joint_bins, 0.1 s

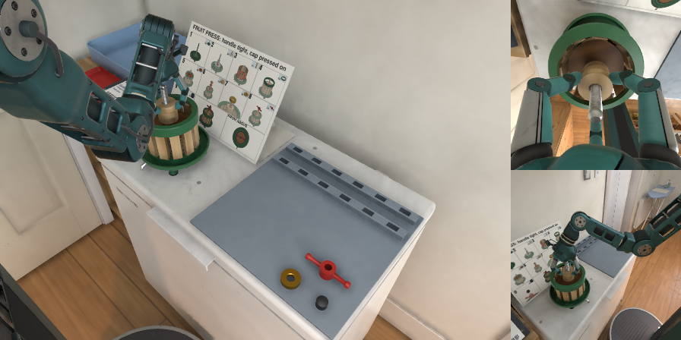R joints -45 26 90 21 -82 150, 401 374 186, 0 1 -100, -20 -98 -1, 46, tips 0 -32 152, 27 16 152, -27 15 151. Torso joints 839. Base. Camera 88 -459 789, 42 57 -71, 81 -59 1

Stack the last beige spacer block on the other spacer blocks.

128 128 129 128 127 128 78 128 120 130 136 135 131 120 134 131 128 128 128 128
